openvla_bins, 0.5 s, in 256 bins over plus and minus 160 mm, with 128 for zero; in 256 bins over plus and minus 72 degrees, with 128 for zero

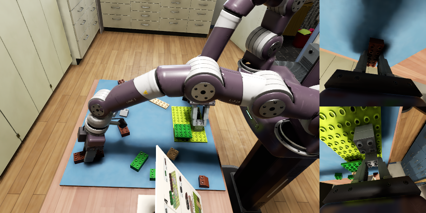R 153 62 764, -5 97 23, 100 4 6, 31. L -242 159 662, -38 75 54, 34 66 -67, 31. Base. Camera 1495, 7 -72 -69

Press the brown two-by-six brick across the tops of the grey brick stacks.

128 127 128 128 128 128 124 128 127 127 128 128 128 56 128 128 128
